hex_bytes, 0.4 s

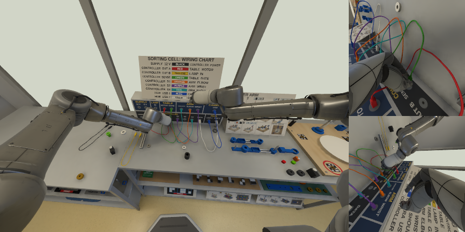R 130 411 548, 2 64 76, -100 -2 4, 16, tips 15 28 134, 16 74 136, 7 47 80, -11 43 71. L -82 633 601, -22 63 74, -90 -42 10, 0, tips 17 -41 134, 18 -61 136, 7 -49 67, -11 -47 60. Base. Camera 1498, 0 70 72, 100 0 0

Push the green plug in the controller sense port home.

8018037F3800800800D708008008008008008008008008008008008007DF80282D81D7BB826FFF7E68D688E7D773188A800800800800800800800800800
